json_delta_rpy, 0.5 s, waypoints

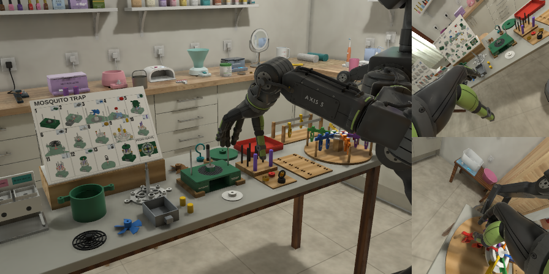R 247 -538 116, 1 -1 -100, -89 45 -1, 11, tips 16 29 124, 15 66 125, 6 44 73, -10 40 66, -21 39 59. L 287 452 312, 0 0 -100, -94 35 0, 96, tips 15 12 123, 21 -106 124, 4 -106 125, -13 -107 122, -28 -104 102. Base. Camera -143 1212 646, 55 -76 -33, -81 -58 -2

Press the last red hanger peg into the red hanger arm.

{"right": {"position": {"x": -1.1, "y": 1.7, "z": -9.8}, "rotation": {"roll": 0.3, "pitch": 0.3, "yaw": 0.1}, "grip": 0.12, "thumb": {"thumb_x": -2.9, "thumb_y": -1.0, "thumb_z": 0.5}, "index": {"index_x": -0.5, "index_y": -0.4, "index_z": 0.0}, "middle": {"middle_x": 0.0, "middle_y": 0.1, "middle_z": 0.3}, "ring": {"ring_x": 0.0, "ring_y": 0.1, "ring_z": 0.2}, "little": {"little_x": 0.3, "little_y": -0.2, "little_z": 0.0}}, "left": {"position": {"x": 0.4, "y": 0.7, "z": -0.5}, "rotation": {"roll": 0.1, "pitch": 0.1, "yaw": 0.0}}}
